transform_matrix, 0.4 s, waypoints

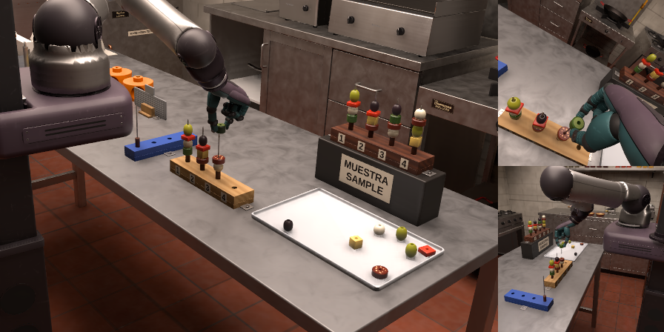R 402 17 166, -2 20 -98, 99 10 0, 9, tips 15 30 125, 16 62 126, 7 45 63, -10 42 56, -22 42 51. Base. Camera -319 -1090 657, 54 74 -41, 82 -57 5
matrix: -0.100 0.995 -0.024 0.402 0.974 0.103 0.203 0.017 0.204 -0.003 -0.979 0.166; gripper: 0.009; thumb: 0.015 0.030 0.125; index: 0.016 0.062 0.126; middle: 0.007 0.045 0.063; ring: -0.010 0.042 0.056; little: -0.022 0.042 0.051
base: 0.000 0.000 0.000

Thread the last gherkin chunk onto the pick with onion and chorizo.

matrix: -0.093 0.995 -0.024 0.401 0.974 0.096 0.203 0.021 0.205 -0.005 -0.979 0.164; gripper: 0.000; thumb: 0.016 0.039 0.122; index: 0.017 0.054 0.123
